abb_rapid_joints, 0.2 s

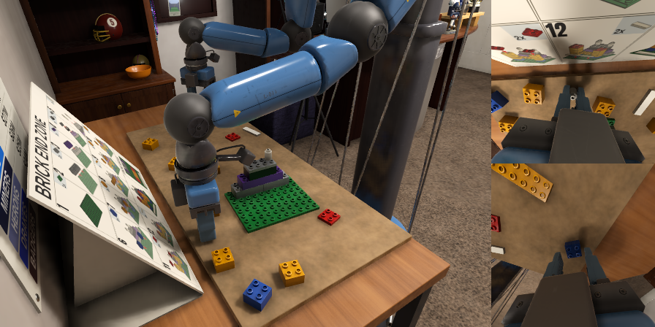R joints 14 0 104 0 -104 -50, 423 -299 60, 0 0 -100, 59 -81 0, 43. L joints -3 36 45 0 -82 -12, 634 190 30, 0 0 -100, -26 -97 0, 14. Torso joints 740. Base. Camera 776 605 446, -41 -74 -54, -86 51 -4
T_ROB_R: MoveAbsJ [13.7,-0.1,104.3,0.0,-104.2,-49.8], vmax, fine, tool0;
T_ROB_R: g_MoveTo 43.5;
T_ROB_L: MoveAbsJ [-2.7,36.5,45.5,-0.2,-82.0,-12.1], vmax, fine, tool0;
T_ROB_L: g_MoveTo 14.4;
Set_torso [740.3];
Set_base [0.0,0.0,0.0];

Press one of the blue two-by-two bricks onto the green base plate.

T_ROB_R: MoveAbsJ [13.7,-0.2,104.4,0.1,-104.2,-49.9], vmax, fine, tool0;
T_ROB_L: MoveAbsJ [-3.3,33.3,54.8,-0.2,-88.1,-10.5], vmax, fine, tool0;
T_ROB_L: g_MoveTo 0.0;
Set_base [0.1,0.0,0.0];
